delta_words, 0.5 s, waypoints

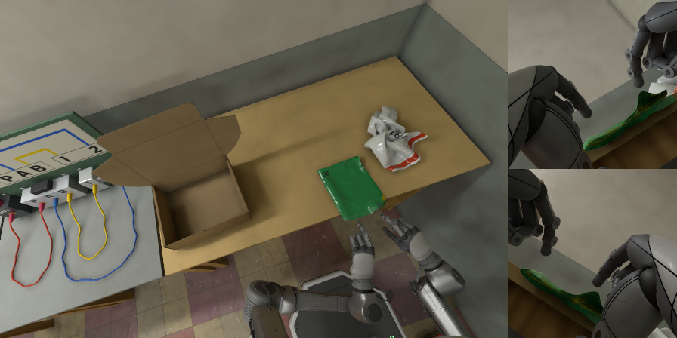R 357 871 162, -51 47 72, -27 -88 38, 43, tips 12 10 130, 16 91 132, 7 47 80, -11 43 71. L 263 871 131, 1 47 88, 0 88 -47, 43, tips 12 -10 131, 16 -91 132, 7 -47 80, -11 -44 72. Base. Camera 1693, -11 90 42, 99 12 0

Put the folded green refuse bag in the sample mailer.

R left 8 up 8 away 52 open 1t500500499m500500500r500500500 L left 7 up 8 away 53 close 1t500500500m501500500r500500500 B500500500
